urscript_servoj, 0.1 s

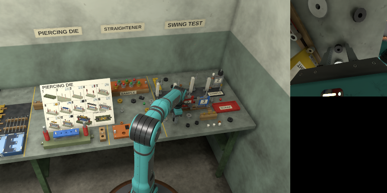R joints 33 -8 123 0 65 -126, 465 -259 15, -1 0 -100, -100 -5 1, 42. Base. Camera -709 157 1300, 73 -13 -67, -15 -99 3
servoj([0.5689, -0.1351, 2.1518, -0.0022, 1.1290, -2.1932])
rq_move(158)
set_base([0.000, 0.000, 0.0000])

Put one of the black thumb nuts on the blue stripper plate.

servoj([0.5725, -0.1354, 2.1528, 0.0070, 1.1266, -2.1922])
rq_move(251)
set_base([0.000, 0.000, -0.0001])
